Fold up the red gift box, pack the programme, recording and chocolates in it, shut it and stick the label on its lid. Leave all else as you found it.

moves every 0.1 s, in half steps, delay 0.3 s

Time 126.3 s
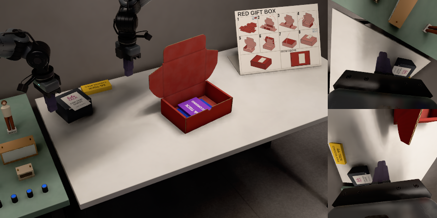C536 R465714598497600497566500425000e531615632 L402714542503600503433500574000e356617481

B529504475
R503500497 L503500497 B518503484
B507501493
hold
hold
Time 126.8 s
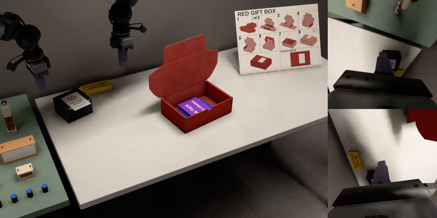C536 R459714616497600498555500416000e529615639 L388714570504600503445500583000e333617516

hold
hold
hold
R466514538503504500540
R434530574506510500540
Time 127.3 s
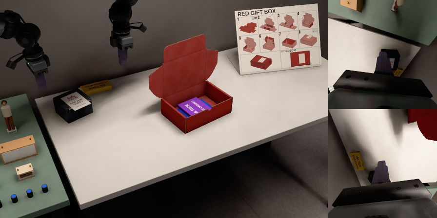C536 R459714617497600498554500416000e529615640 L388714572504600502446500584000e332617519

R418532588506512500540
R424532586507512499540
R425532585508512501540
R428530579507510502540
R457518548504506502540
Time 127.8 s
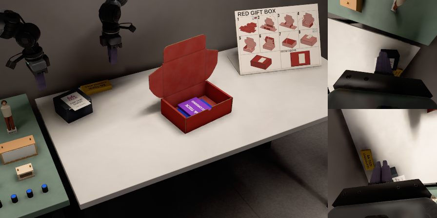C536 R445720633497600501547503412013e518618641 L388714572504600502446500584000e332617519

R486504515503502500527
hold
R501500499500500500500
hold
R501510499e498506504 L500510500e500510500
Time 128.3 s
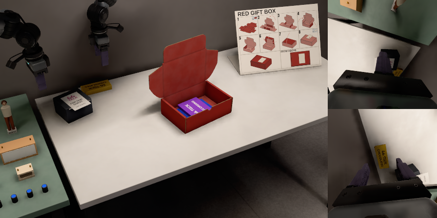C536 R433725646497600506542507409076e503620642 L388714572504600502446500584000e332617519

R501524499e498520504 L500524500e500524500
R500538500e499536501 L501538499e500536500
R500548500e497542497 L501548499e503542500
R500548500e499542499 L500548500e503542500
R500542500e500540500 L500542500e500540500
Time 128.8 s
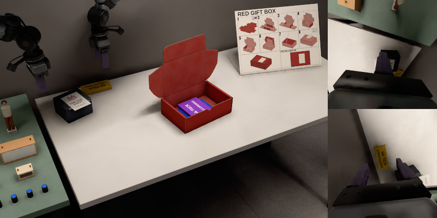C536 R433729646497600506542506409076e503623643 L388718572504600502446500584000e332619519

R499540501e500540500 L500540500e500540500
R500538500e501540501 L500538500e500540500
R500534500e503538503 L500536500e499540499
R500526500e505536503 L500526500e497536500
hold
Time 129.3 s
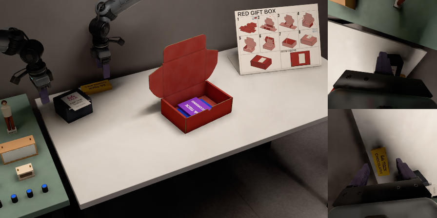C536 R433742646497600506542506409076e502634642 L388730572504600502446500584000e332631519

hold
L499500501
R500502500
hold
R497504500500500500504
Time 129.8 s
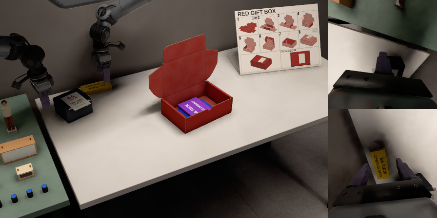C536 R433746646497600506542507409076e503641643 L388735572504600503446500584000e332638519

R482516497
R466530495
R458534495
R462536496500498500503
R476542500
R491544502501500501497
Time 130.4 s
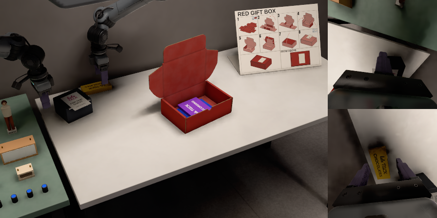C536 R429750645497600506542506409076e498642641 L388735572504600502446500584000e332638519

R500538500
R501526499500500500500
R500514500500500500497
hold
R503500500500500500497
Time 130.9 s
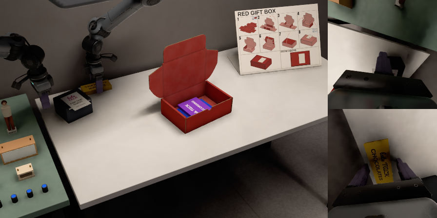C536 R424761645497600506542507410077e487645636 L388735572504600502446500584000e332638519

hold
R500500500500500500497
hold
R500500500500500500497
R500500500
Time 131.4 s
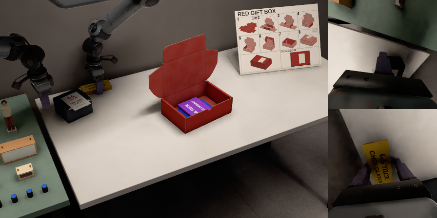C536 R424762645497600506543507410071e486646635 L388735572504600502446500584000e332638519

R500500500500500500497
hold
R500500500500500500497
hold
R500500500500500500497
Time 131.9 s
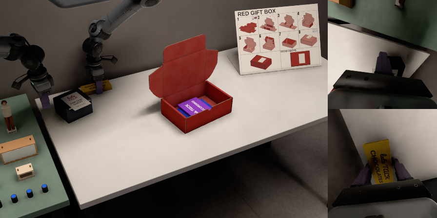C536 R424762645497600506543507410062e486646635 L388735572504600502446500584000e332638519

hold
R500500500500500500497
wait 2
R500500500500500500497
R501492499
R502478496
R507448486499500499500
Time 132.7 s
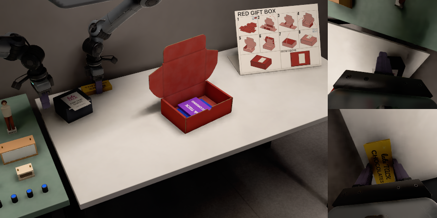C536 R424762645497600506543507410057e486646635 L388735572504600502446500584000e332638519

R510420475496500498500
R516406467495500497500e548486524
R519410462493500495500e537488518
R516432467492500497500
R511460477
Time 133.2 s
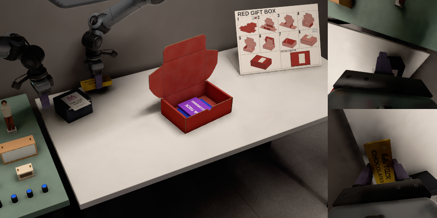C536 R425751642497600504543505410057e494644639 L388735572504600502446500584000e332638519

R505482488
R500496494499500499500
hold
hold
B499500500
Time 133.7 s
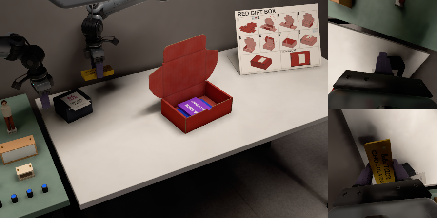C536 R429736635499600500543500410057e500642641 L388735572504600502446500584000e332638519

B495499503
B487498508
B477496514
B468495519
R503500497 B460493524
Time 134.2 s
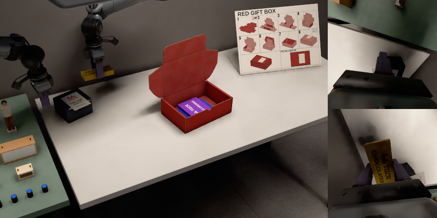C536 R429736634500600500543500410057e500642641 L388735571504600503446500584000e332638518

B453492528
B446490531
B441489534
B438488537
B436488539
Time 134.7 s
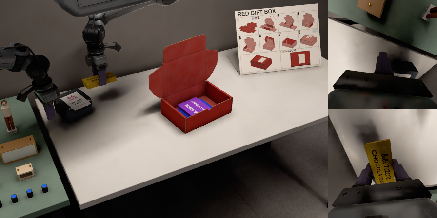C536 R434736617500600500550500413057e504642629 L398735551504600503439500579000e347638494

B435488539
B435488539
B437488538
B439489536
B444490533
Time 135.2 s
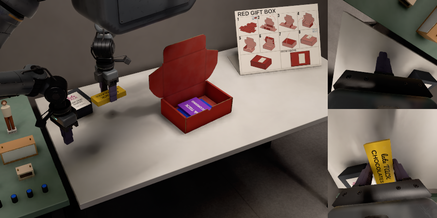C536 R447736586500600500562500421057e515642609 L422735516503600503428500570000e379638452

B450491530
B456492526
B463494522
B472495517
B481497511
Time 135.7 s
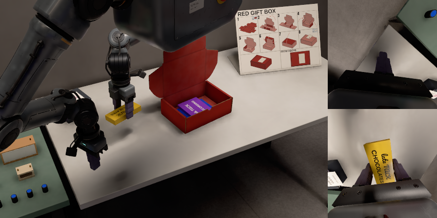C536 R464736560500600499572500431057e528642592 L448735487503600504420500559000e414638418

B490499506
B497497500
B499489493
B496478485
B492467478
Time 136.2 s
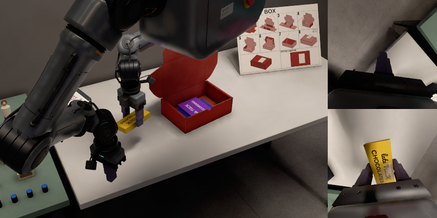C536 R472736550500600500576500435057e534642585 L460735476503600504416500555000e430638405

B490457471
B488449466
B486443463
B485440460
B485439459
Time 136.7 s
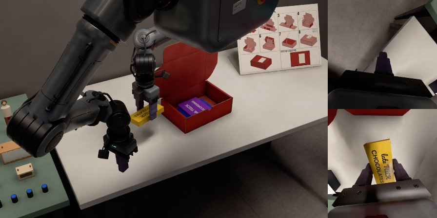C536 R487736562500600499571500430057e552642593 L471735489503600504420500560000e437638420

B486440459
B487443461
B488448465
B489454470
B491463475
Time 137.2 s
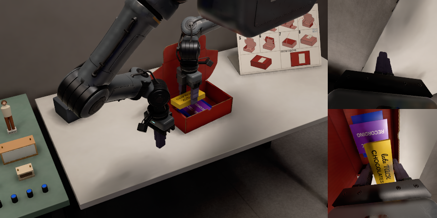C536 R528736587500600500560500420057e597642607 L501735517503600503430500572000e456638454

B494473482
B497485490
hold
hold
hold
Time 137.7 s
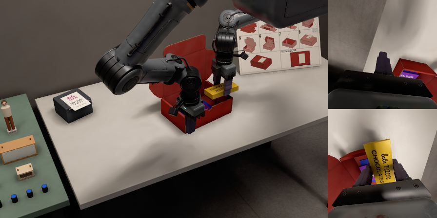C536 R560736600500600500551500414057e630642613 L525735534504600503439500579000e473638476

hold
hold
hold
R466478498500496500500
R431454497500494500500
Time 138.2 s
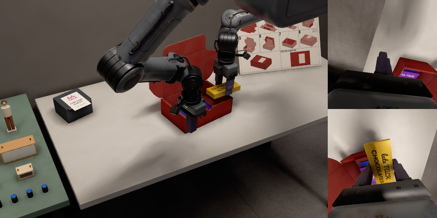C536 R561736600500600500550500414057e631642613 L525735534504600503439500579000e474638477

R414444496500492500500
R418448495500492500500
R421448495500492500500e413462510
R427452495500492500500e414446520
R455470500e445462514
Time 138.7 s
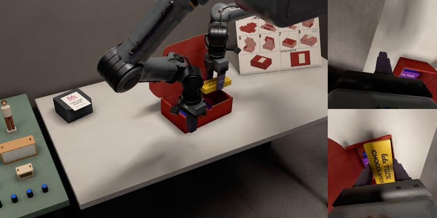C536 R549728600500600499554500416057e620641613 L525735535503600503439500579000e474638477

R487490501
hold
hold
hold
hold
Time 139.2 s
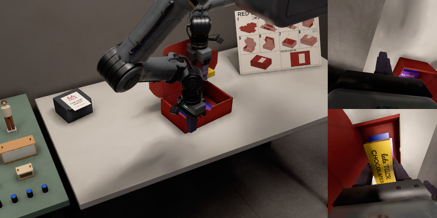C536 R534719599500600500558500418057e603632615 L525735535504600503439500579000e474638477

hold
L497500500
hold
hold
hold
R500504500 L500504500
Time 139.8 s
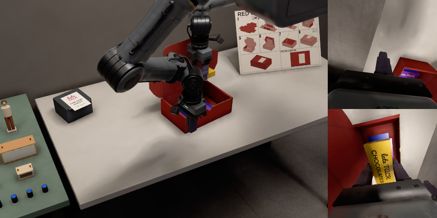C536 R534718599500600499558500418057e604632615 L525735534504600503439500579000e474638477

R499516499e497516500 L500516500e500518500
R499532499e499534501 L501532499e500536500
R501544499e500544500 L501544499e500544500
R501550501e500544497 L500550500e503544500
R500546500e500542497 L500548500e501542501
R500540500e499540499 L500542500e500540500
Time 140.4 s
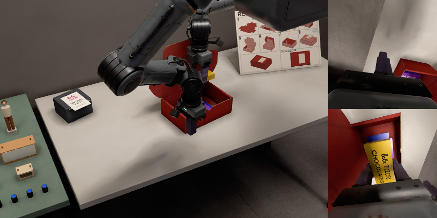C536 R534723598500600499558500418057e603636615 L525739534504600503439500579000e474642477

R500534500e499538501 L500534500e499538499
R500520500e500530503 L500520500e497532500
hold
hold
hold
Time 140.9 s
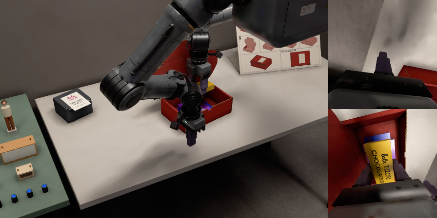C536 R534735599500600499558500418057e603648615 L525751534504600503439500579000e474653477

hold
hold
R493538507
R487576512
R493580507
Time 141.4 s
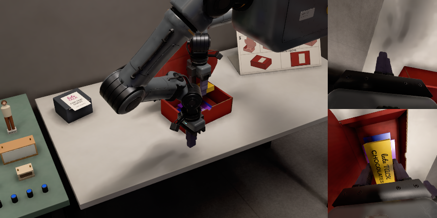C536 R534736598500600499558500418057e604650615 L525752534504600503439500579000e474655477

R497568503
R500548503
R500530500500500500511
R500514500
hold
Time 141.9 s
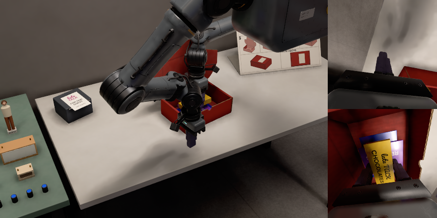C536 R532753600500600499558499418057e600653610 L525752534504600503439500579000e474655477

hold
hold
hold
R500496500
R500476500
R500452500
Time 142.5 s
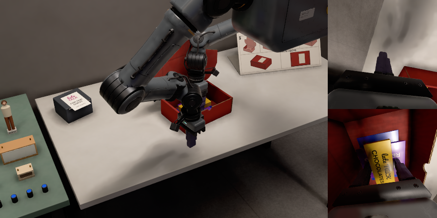C536 R532756600500600499558499418068e599654608 L525752534504600503439500579000e474655477

R500428503
R500418500
R501446501
R500482500
hold
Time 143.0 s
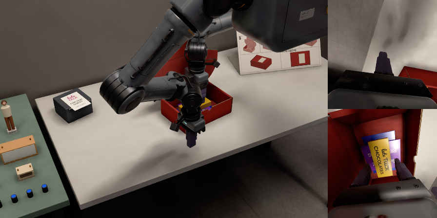C536 R532743600500600499558500418068e601652612 L525752534504600503439500579000e474655477

hold
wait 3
R500500497
hold
hold
hold
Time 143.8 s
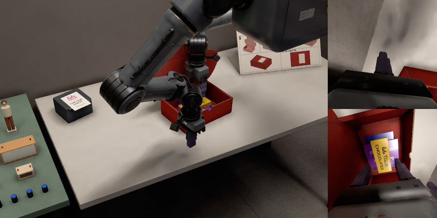C536 R532739600500600499558499418068e602650614 L525752534504600503439500579000e474655477

R531478523488500516468 L475466535511500485536
R564454545477500531500 L450432568522502470500
R581444562474500537500 L441420584525502465500
R579442556472500538500e673474536 L440418580524502463500
R578442552472500538500e662466520 L440416577524502463500
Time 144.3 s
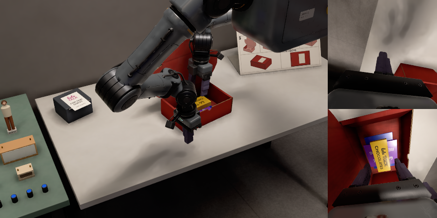C536 R537735603492599493558499418067e608651617 L521747539511599508439500579000e471652476

R576440556472500538500e646462505 L440416580525502465500
R579440556471500539500e628458494 L441418579525502465500
R573442558472502538500 L440420577523500466500
R548458570480502529500 L436436578520500471500
R518478583485500519500 L427458580516502478500
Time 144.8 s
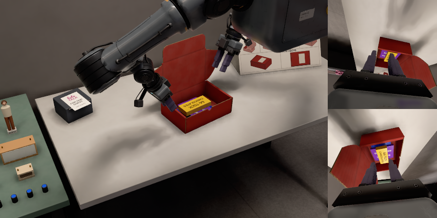C536 R558719618459586469558498419036e653644626 L504724561543585530441502581036e460637474

R486494593 L421484580508502488500
R469508589498500504500 L423504573
R474508558 L450510547
R490506525 L479506519
hold
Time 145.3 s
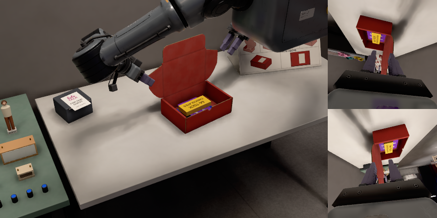C536 R564712640443570457558498419036e662637627 L484712583559570540442502582036e457636485

L500502500
R499498501
hold
hold
hold
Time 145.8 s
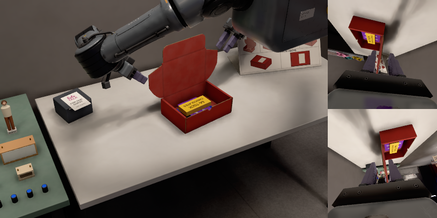C536 R562713645443570458558498419036e654637630 L480713587559570540442502582036e457637493

R487520485500504500500 L521522508500494500500
R473540473500508500484 L541542520501490501484
R469548468500506500500 L545546521
R469540477 L532540525
R475528487 L520528520
R486516493 L514516509
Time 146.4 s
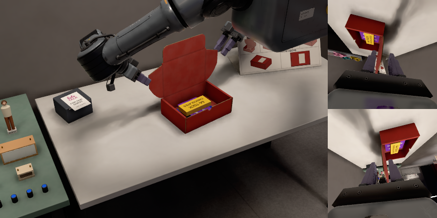C536 R559718642442570459556498417036e653640628 L484718590557570542439502579036e459640493

R493508495 L507508502
hold
hold
R501500499500500500487 L500500500500500500487
L500500500
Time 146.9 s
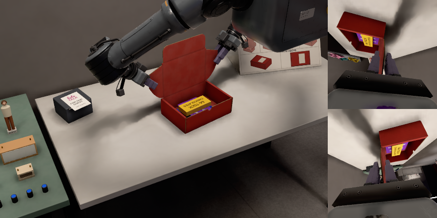C536 R553724639441570460555498416020e648644627 L490724594557570543439501579020e462645497

hold
hold
R501500501501500499497
hold
R500500503
